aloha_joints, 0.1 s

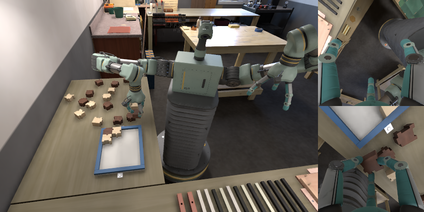R joints 116 66 -97 132 -110 117 -13, 339 -293 87, 0 0 -100, -76 -65 0, 43, tips 0 -31 147, 22 12 146, -28 17 147. L joints 152 57 -108 109 -104 145 -92, 318 311 291, 0 0 -100, 0 -100 0, 142, tips 0 82 147, 71 -41 147, -71 -41 147. Torso joints 250. Base. Camera 982 -50 703, -75 -14 -64, -21 98 3
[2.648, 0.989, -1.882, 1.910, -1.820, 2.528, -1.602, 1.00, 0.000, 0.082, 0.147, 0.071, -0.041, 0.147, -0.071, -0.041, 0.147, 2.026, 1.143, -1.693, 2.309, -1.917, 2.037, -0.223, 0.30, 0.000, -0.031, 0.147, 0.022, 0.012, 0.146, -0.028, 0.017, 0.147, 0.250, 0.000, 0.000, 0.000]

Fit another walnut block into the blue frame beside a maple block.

[2.648, 0.990, -1.882, 1.910, -1.820, 2.528, -1.602, 1.00, 0.000, 0.082, 0.147, 0.071, -0.041, 0.147, -0.071, -0.041, 0.147, 1.993, 1.137, -1.663, 2.269, -1.959, 2.068, 0.131, 0.20, -0.001, -0.017, 0.142, 0.012, 0.006, 0.142, -0.011, 0.003, 0.140, 0.250, 0.000, 0.000, 0.000]
